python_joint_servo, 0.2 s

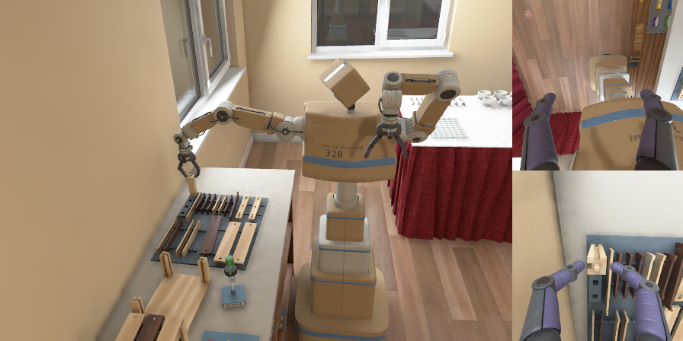R joints 9 109 -96 55 -12 55 -9, -28 -796 145, -9 2 -100, 6 100 1, 39, tips 0 -28 146, 0 28 147. L joints 152 17 -94 108 -84 60 -87, 251 132 438, 0 0 -100, 0 -100 0, 126, tips 0 75 146, 0 -74 147. Torso joints 533. Base. Camera 1796 -83 1271, -85 -17 -50, -16 98 -6
right.servo_j([0.154, 1.908, -1.684, 0.956, -0.209, 0.952, -0.152])
right.gripper.move(0.039)
right.move_thumb(0.000, -0.028, 0.146)
right.move_index(0.000, 0.028, 0.147)
left.servo_j([2.646, 0.290, -1.642, 1.883, -1.463, 1.040, -1.525])
left.gripper.move(0.126)
left.move_thumb(0.000, 0.075, 0.146)
left.move_index(0.000, -0.074, 0.147)
torso.move(0.533)
base.move(0.000, 0.000, 0.000)

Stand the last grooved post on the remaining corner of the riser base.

right.servo_j([0.167, 1.888, -1.694, 0.954, -0.207, 0.930, -0.149])
